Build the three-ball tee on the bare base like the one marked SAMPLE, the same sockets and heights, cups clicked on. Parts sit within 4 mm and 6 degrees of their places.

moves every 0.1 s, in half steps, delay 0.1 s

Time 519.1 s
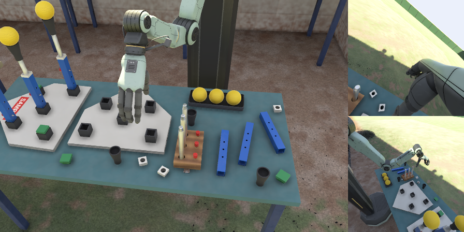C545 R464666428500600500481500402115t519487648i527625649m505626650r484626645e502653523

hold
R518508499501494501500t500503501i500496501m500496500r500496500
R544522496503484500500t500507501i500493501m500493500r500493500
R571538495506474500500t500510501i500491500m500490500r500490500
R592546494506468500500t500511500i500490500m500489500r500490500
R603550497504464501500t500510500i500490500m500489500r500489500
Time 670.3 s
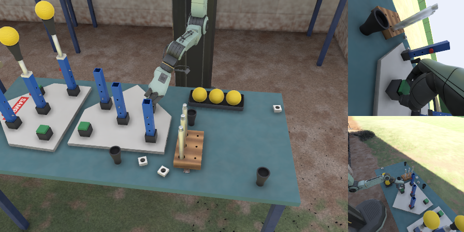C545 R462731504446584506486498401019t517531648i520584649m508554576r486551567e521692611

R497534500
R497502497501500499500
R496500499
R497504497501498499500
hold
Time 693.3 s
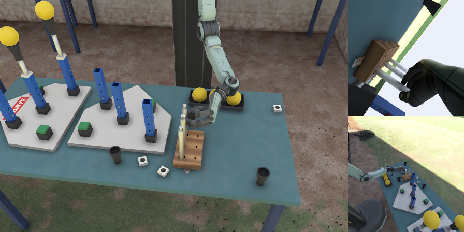C545 R503715459402500479521500402015t520540649i531574650m508575650r487549578e533685581

Ri499490497m499491497r500500497
Rr500500497
Rt502517495r500501497
Rr500501497
R500494500
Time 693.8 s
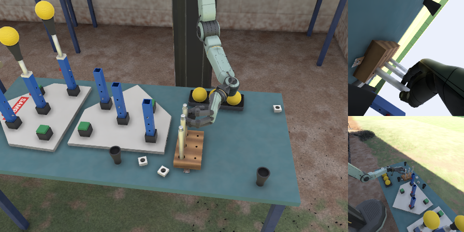C545 R503715459402500479521500402014t520540648i531573649m508573649r487549572e533685581

R500472500t502518494r500501497
R499450501
R493438510500502500500
R481432518500506503500r500501498
R454426528500512503500
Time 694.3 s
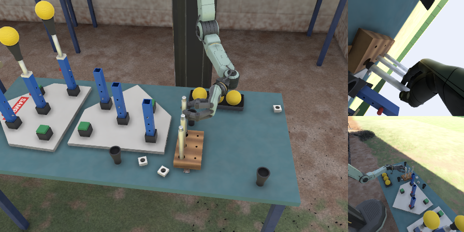C545 R501704461402501480520500402014t520540648i531573649m508573649r487550569e532686584

R430420535499516501500
R415420539500516500500
R410420537501516501500
R410420534500516503500
R411422531499516501500
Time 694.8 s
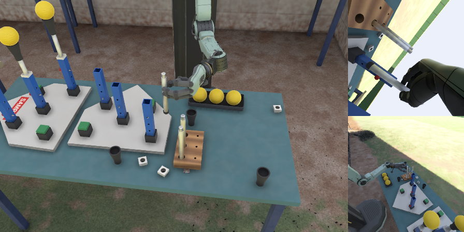C545 R481682471400500493507501400014t520540648i531573650m508573649r487551567e527688590

R408422529500516500500
R406422524500514500500
R404422521499512501500
R404422521497512500500
R404428521499510499500
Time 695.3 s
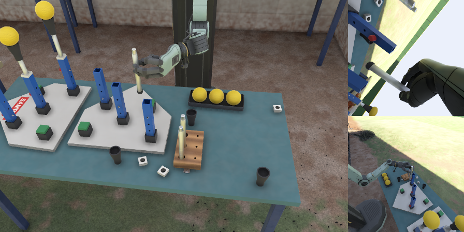C545 R454661479400500506494500400014t520540648i531573650m508573649r487551567e522687586

R404436521500510500500
R413462520500508500500
R432490516500504500500
R462518509500502500500
R490530504
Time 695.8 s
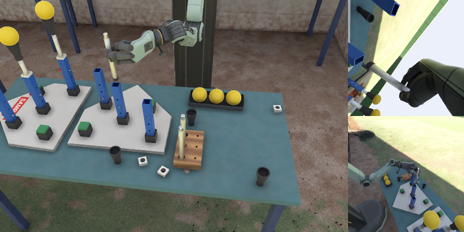C545 R432650485401501513487500401014t520540648i531573650m508573649r487551567e514684580

R501524501
hold
hold
hold
hold
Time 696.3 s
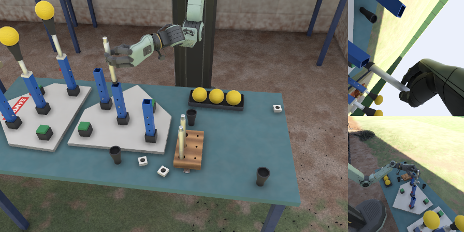C545 R431654485401501513487500401014t520540648i531573650m508573649r487551567e514685582

R501504501
R501508501
R500508500
R500508500
R500508500
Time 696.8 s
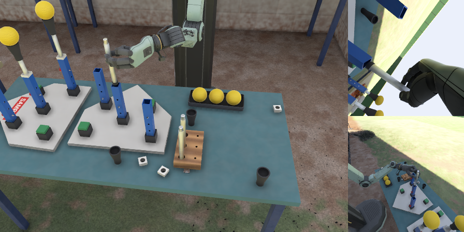C545 R431656485401501513487500401014t520540648i531573650m508573649r487551567e514685583

R500508500
R501508501
R501508501
R500508500
R500508500
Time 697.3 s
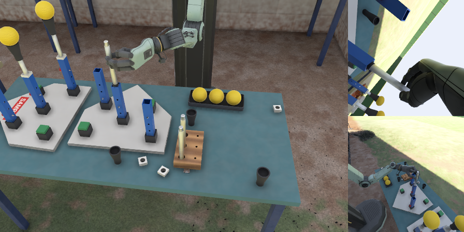C545 R431658485401501513487500401014t520540648i531573650m508573649r487551567e514686584

R500504500
hold
hold
R500510500
R500522500
R501526501
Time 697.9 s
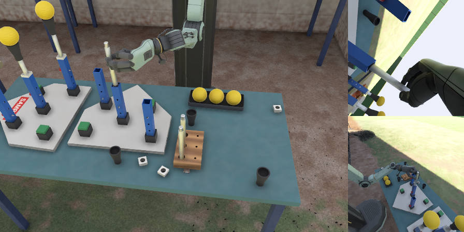C545 R431660485401501513487500401014t520540648i531573650m508573649r487551567e514686584

R501528501
R501540499
R500556500
R500562500
R500560500
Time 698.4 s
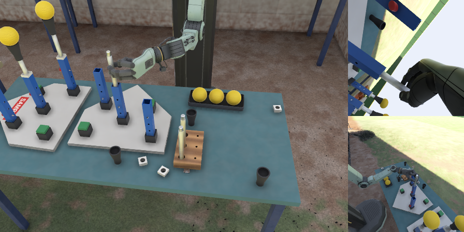C545 R432671485401501513487500401014t520540648i531573650m508573649r487551567e515687587

R501548501
R501532501
R500518500
R500512500
R500508500
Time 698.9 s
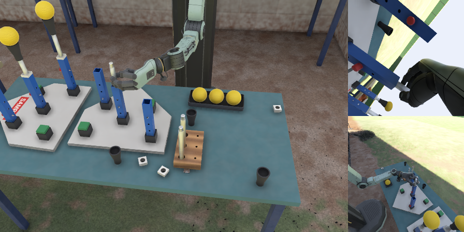C545 R432682485401501513487500401014t520540648i531573650m508573649r487551567e516688590

R500504500
hold
hold
Rt501509498i499495499m500496499
Rt499500500i500499500m500499500
Rt500499500i500501500m500501500
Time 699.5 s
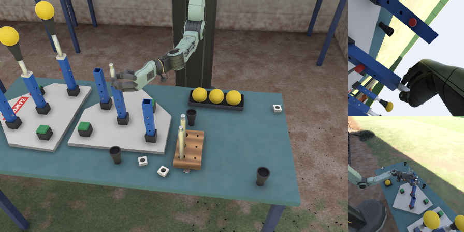C545 R432683485401501513487500401015t520539648i531573650m508574650r487551567e516688590

hold
Rt500500499i500501500m500501500
Rt500499500i500501500m500501500
Rt500495500i500505500m500505500r500500501
Rt500494500i500506500m500506500r500498506
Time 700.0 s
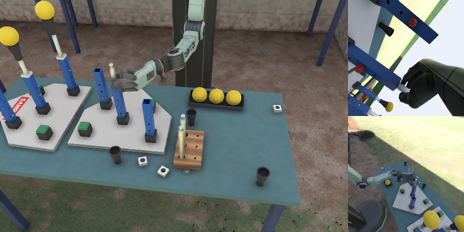C545 R432683485401501513487500401019t520537648i531575650m508576650r487551567e516688590

Rr500499506
Rr500499506
Rr500499506
Rr500499506
Rr500499504
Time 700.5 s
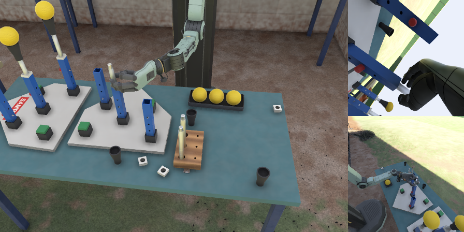C545 R432683485401501513487500401030t520531648i531581650m508581650r487549577e516688590

hold
hold
R523494497t500496500i500504500m500504500
R548488495
R564492494500496503500m500503500
R572502494500494503500
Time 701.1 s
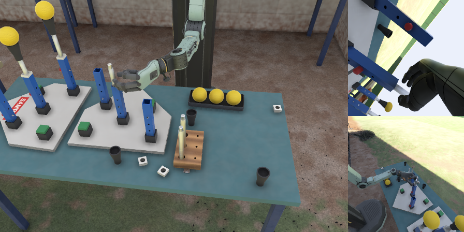C545 R437682484401501513487500401036t519528648i531584650m508584650r487548579e517688590

R588518493499488501500
R602532490499482501500
R605542484499480501500
R604544474499478501500
R602546464499478501500
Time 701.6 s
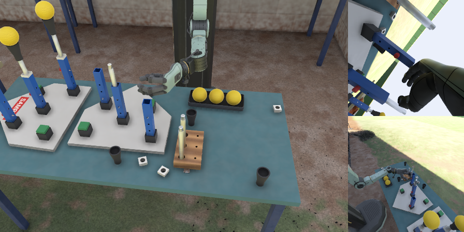C545 R462688481400499500500499400038t519527648i531585650m508585650r487548579e523690597

R598548460500480500500
R595548457500480500500
R595546454500480500500
R595546452501480499500
R594548450501480499500
